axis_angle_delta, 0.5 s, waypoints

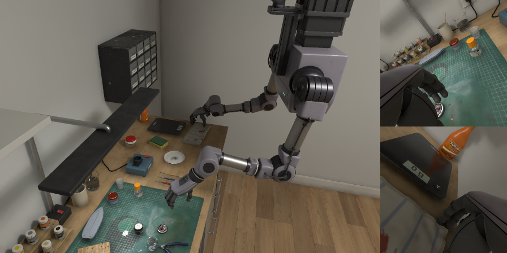R 424 -487 15, -4 -14 -99, 92 -39 2, 65, tips 14 4 124, 24 84 125, 5 83 125, -14 84 122, -36 83 110. L 500 299 103, 0 0 -100, -98 -18 0, 55, tips 15 -11 124, 24 -82 125, 5 -82 126, -14 -82 122, -36 -83 109. Base. Camera 461 1143 960, 1 -86 -51, -100 -3 4

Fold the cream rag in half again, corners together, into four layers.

right position: -0.7 0.3 -0.4; gripper: 3.5; thumb: 0.1 2.1 -0.1; index: -0.1 -0.9 -0.1; middle: 0.0 -0.8 -0.1; ring: 0.0 -0.9 0.0; little: 0.2 -0.8 0.0
left position: -0.1 0.0 0.0; thumb: 0.0 -0.1 0.0; index: 0.0 0.1 0.0; middle: 0.0 0.0 0.0; ring: 0.0 0.1 0.0; little: 0.0 0.0 0.0
base: 0.0 0.0 0.0
